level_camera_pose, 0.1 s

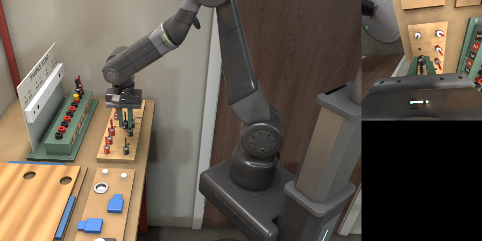R -154 660 937, 0 100 0, -100 0 1, 19. Camera 1615, 3 56 83, 100 -5 0
R462665484500600500400500501019

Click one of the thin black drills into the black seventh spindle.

R453659490500600500400500501000
